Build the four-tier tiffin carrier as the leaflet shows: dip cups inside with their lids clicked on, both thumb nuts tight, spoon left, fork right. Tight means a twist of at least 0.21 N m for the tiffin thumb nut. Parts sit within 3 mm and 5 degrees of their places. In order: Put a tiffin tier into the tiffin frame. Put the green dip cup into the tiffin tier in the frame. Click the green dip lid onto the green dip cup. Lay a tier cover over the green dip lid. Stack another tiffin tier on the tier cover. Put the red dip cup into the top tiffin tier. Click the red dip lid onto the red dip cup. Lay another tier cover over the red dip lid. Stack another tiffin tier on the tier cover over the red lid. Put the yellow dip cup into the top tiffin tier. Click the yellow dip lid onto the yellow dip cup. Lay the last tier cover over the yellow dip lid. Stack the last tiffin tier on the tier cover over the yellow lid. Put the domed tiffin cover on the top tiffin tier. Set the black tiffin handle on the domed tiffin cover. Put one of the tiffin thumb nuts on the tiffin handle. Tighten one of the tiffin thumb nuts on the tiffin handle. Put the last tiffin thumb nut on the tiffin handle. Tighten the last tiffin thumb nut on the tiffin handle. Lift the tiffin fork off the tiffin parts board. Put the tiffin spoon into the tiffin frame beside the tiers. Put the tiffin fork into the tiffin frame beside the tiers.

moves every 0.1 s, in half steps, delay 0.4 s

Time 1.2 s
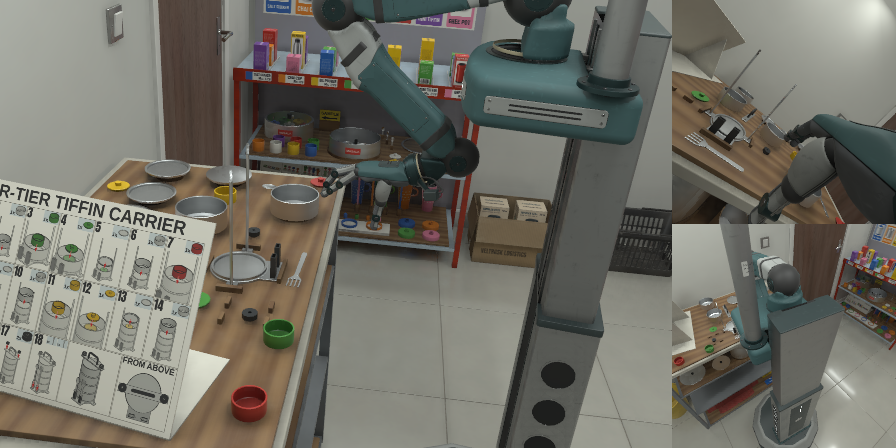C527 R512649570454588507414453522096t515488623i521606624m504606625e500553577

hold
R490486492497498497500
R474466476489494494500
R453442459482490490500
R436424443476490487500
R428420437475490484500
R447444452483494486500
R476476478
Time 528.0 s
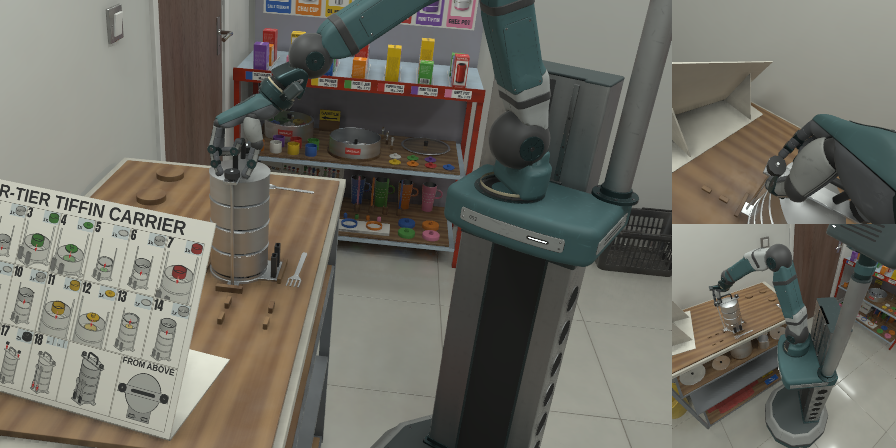C527 R458618534497597474400499509018t514524624i515570626m506543571e565528568

R510502490554422534500t501500500m500501501
R512504492550428542500t501506500i500494500
R513504495545436548500t500506500
R511506494539448549500t500505500i500494500
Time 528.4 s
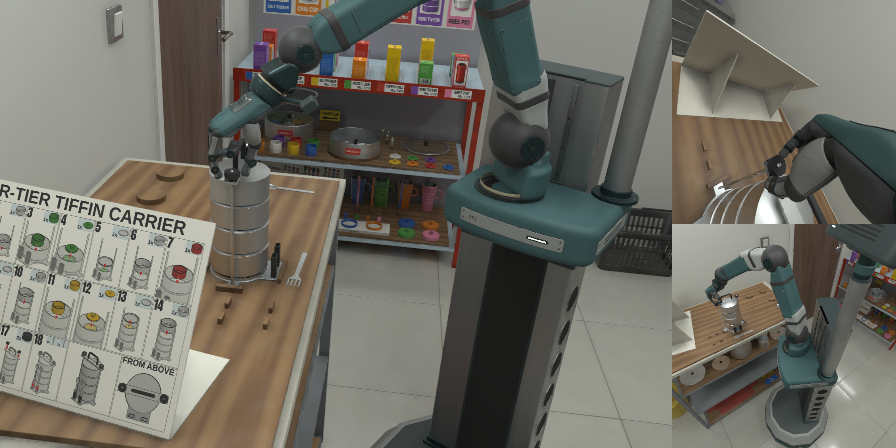C527 R458618534492599512411498455018t515523624i515570626m506543573e563529566

R509504498524470532500t500501499i500497499
R504502499510488512500t500508497i501491497m500500499
R500500500t501515496i502484495m500500497
R498498500497504495500t501514497i502485496
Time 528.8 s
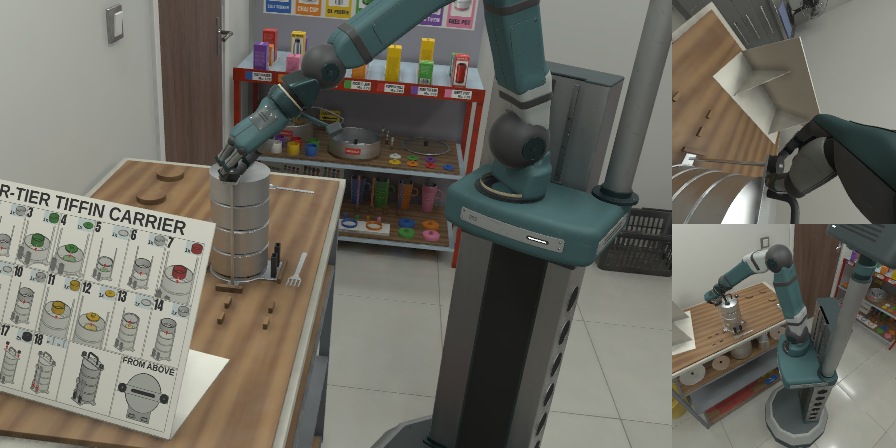C527 R458618533452582531443499418014t516527625i515567626m506544574e567527567

R496496501484520478500t500508498i501492498m500500497
R491494502470540459500m500500497
R489494506457556452500m500500497
R489494506452568455500t501509498m500500497
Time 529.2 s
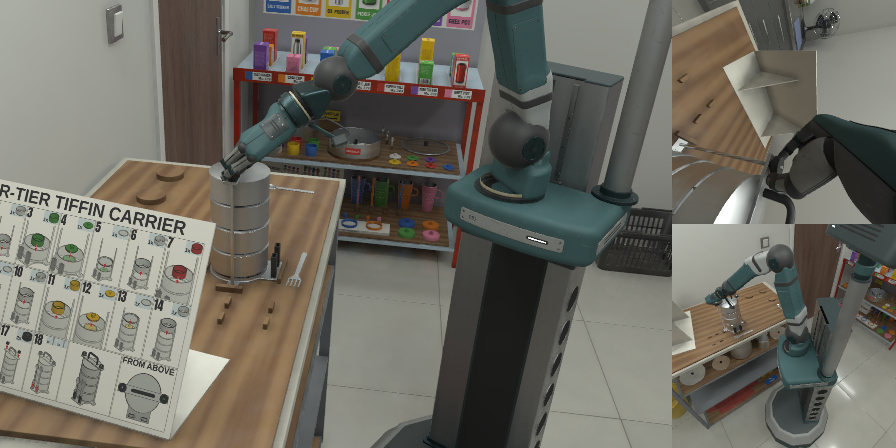C527 R458618533443575532450499413011t515528624i515565625m506544572e569527567

R490496508449576462500
R492498510446580468500m500500497
R495498513443582478500m500500497
R499500514443580488500m500500497
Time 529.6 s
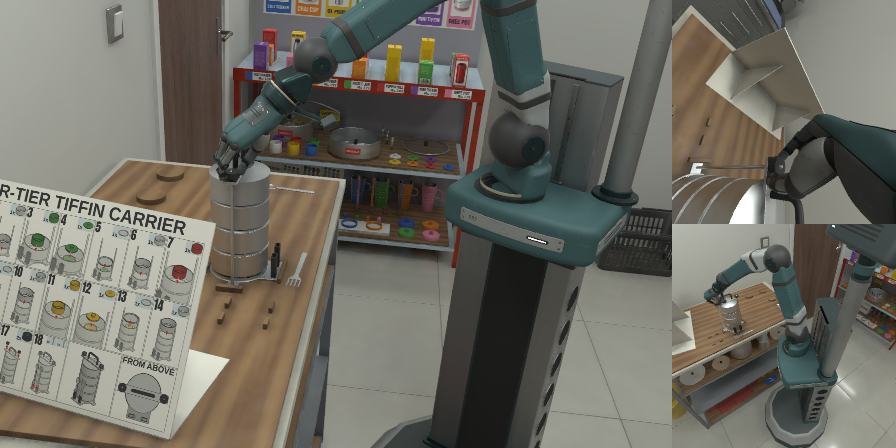C527 R458618533474593525427498432012t515528624i515565625m506544569e566528566

R501500513444574496500m500500497
R504502511449564501500t501506499i501494499
R502502509467540501500t500502500i500498500m500500501
Rt500499500i500501500
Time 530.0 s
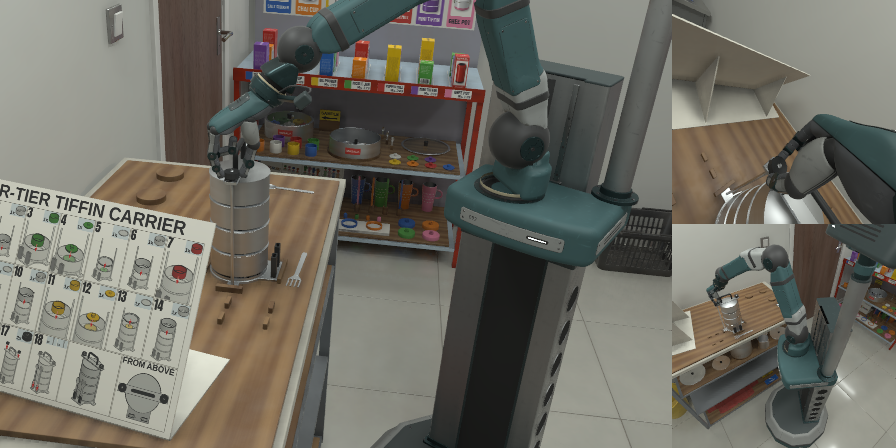C527 R458618534500599488400499490012t515528624i515565625m507544565e563529567

Rt500496500i500503500
hold
hold
Ri500502500m500500503
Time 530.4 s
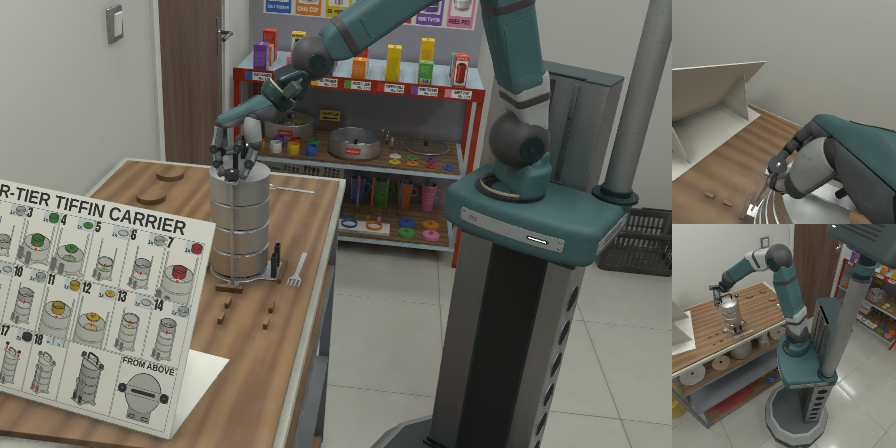C527 R458618534493593465402500521013t514527624i515566626m507544564e566528568

Rm500500506
R500498500504496501500m500500506
R499498496521474498500m500500502
R498498491541450499500t501500500m500500502
R496500489553432501500m500500502
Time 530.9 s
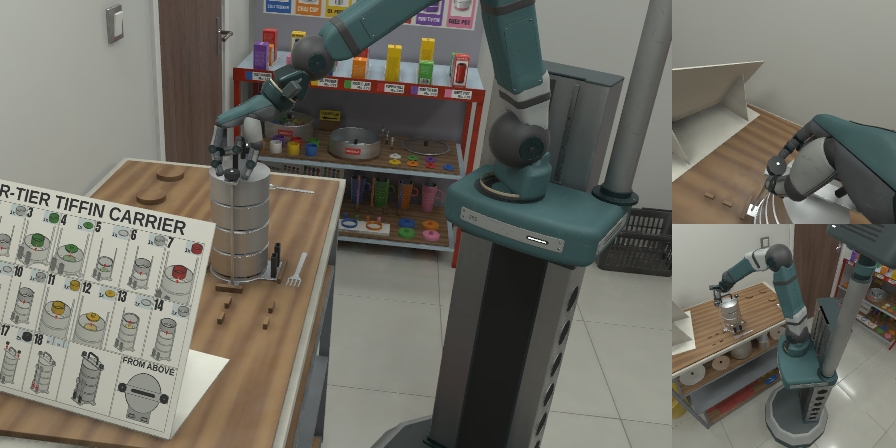C527 R458618535493594465402500521018t514524624i515569626m507544566e566528568

R499500487556424508500
R505498487556420516500m499500502
R508500490556418524500
R510502490554422534500m500500502
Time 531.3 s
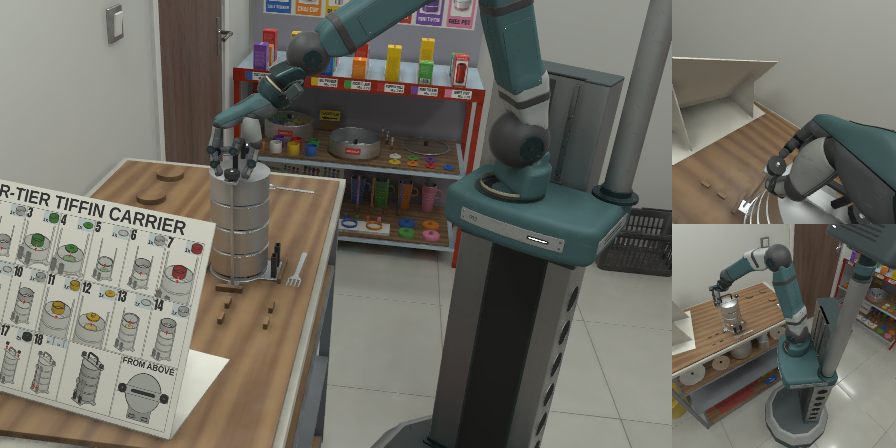C527 R458618534498598479400499503018t514524624i515570626m507544571e564528568

R512504492550428542500t500505500i500494500
R511504494545436548500m500500501
R511506494539448547500i500494500
R509504498524470532500t500504500i500496500
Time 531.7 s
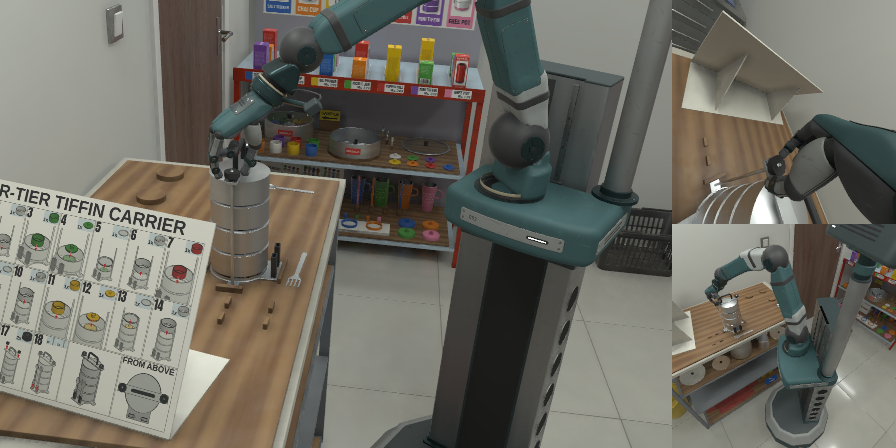C527 R458618534484597520418499443018t515524624i515570626m506544573e564528566

Rt500506499i501492498m500500499
R500500500502498502500t501513496i502485495m500500497
R498500500497502495500t501519494i503479492
R496498501484520478500m500500497
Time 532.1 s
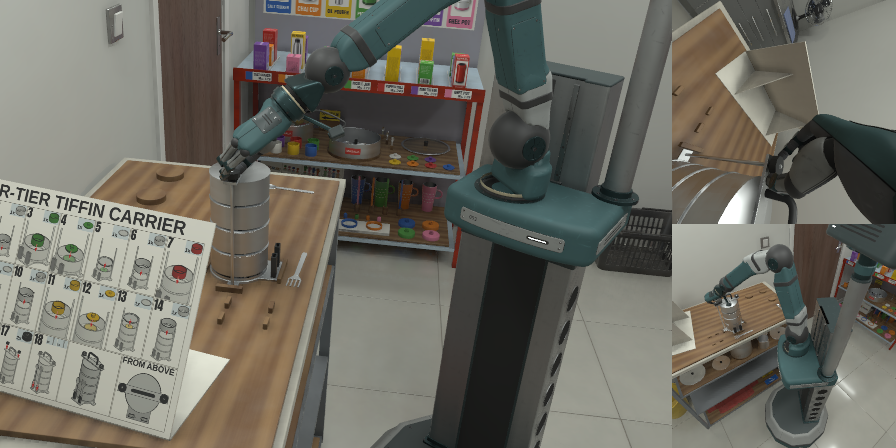C527 R459618533444577532449499414013t515527624i515566626m506544574e569527567

R491496502470540459500t501520494m500500497
R489494504457556452500m500500497
R489494506453568453500t503520494i503481494m500500497
R490496510449576462500
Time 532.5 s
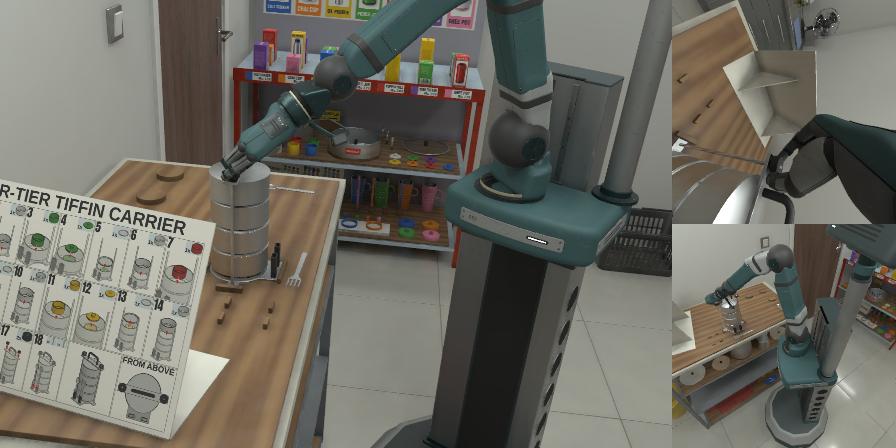C527 R458618533443575532450500413010t516528624i515564625m506544572e569527567

R492498510445580470500m500500497
R495500513443582480500
R499502514444580486500
R501502513444574494500t504520494m500500497
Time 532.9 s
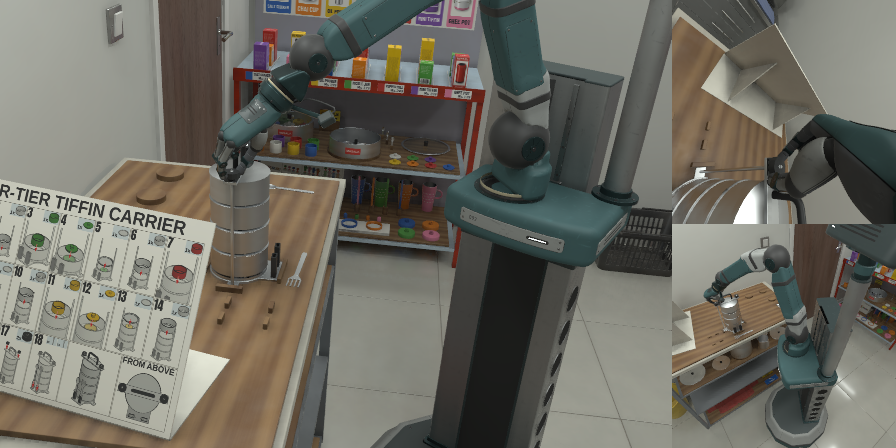C527 R458618533480595523422499437010t514528624i515563625m506544569e564528566

R504504511449564501500t503515496i503485496m500500498
R502502509469538503500t501505499i501495499m500500499
R501502504487514501500t500499500i500501500m500500502
Rt500496500i499503500
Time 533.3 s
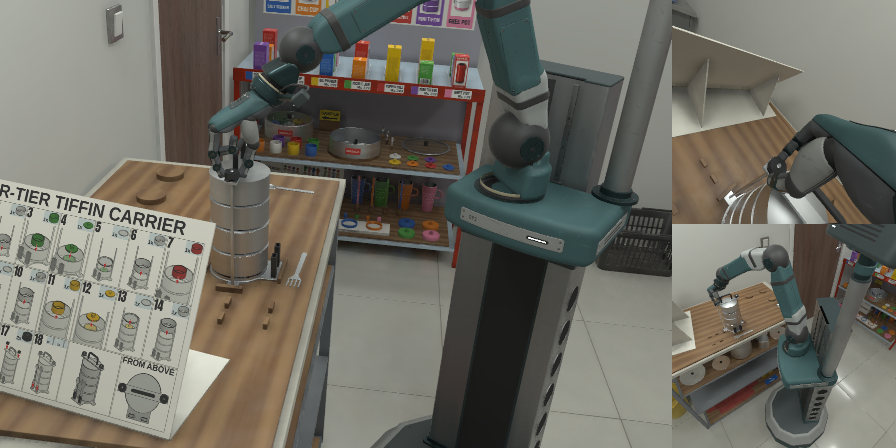C527 R458618534500599483400499497010t514529624i515564625m506544566e564528567

Rt500495500i499505500
R500500502500500500500t501495500i500506499m500500504
Rt501497500i500504499m500500505
Rt501499500i500501500m500500505
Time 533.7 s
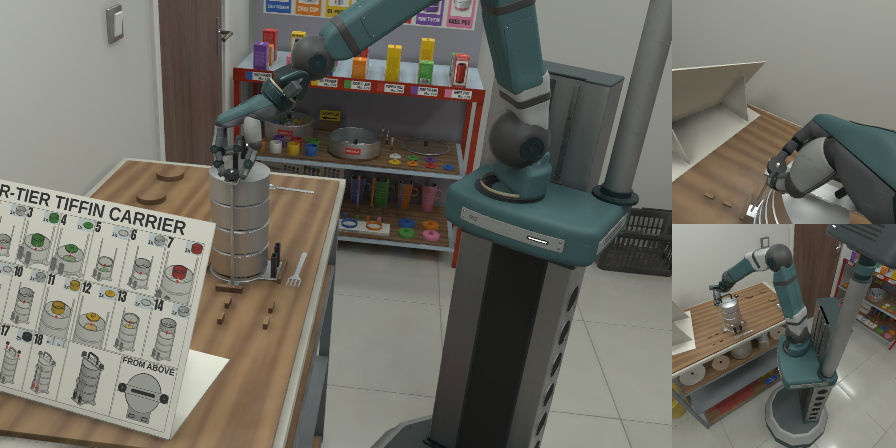C527 R458618534493593465402500520012t514527624i515565626m506544565e566528568

Rm500500505
Rt500501500
hold
Rm499500502
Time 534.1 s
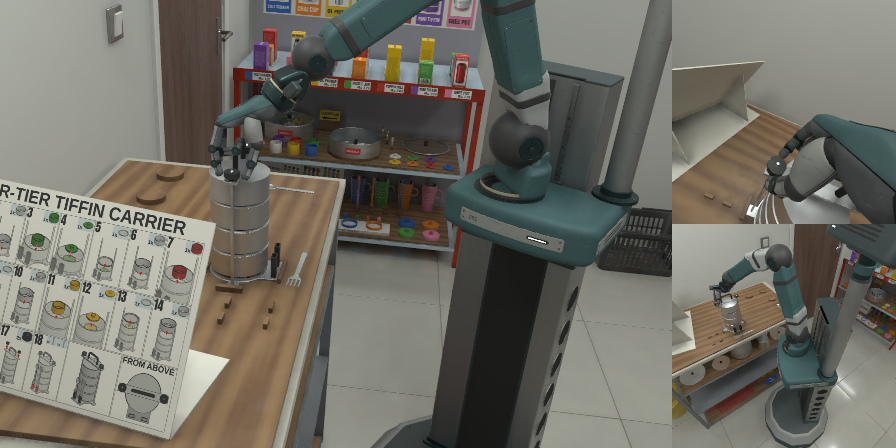C527 R458618535493593465402500520019t515523624i515571625m506544569e566528568

hold
Rm500500502
hold
R500496498t500499500i500501500
R500480498
R500460502
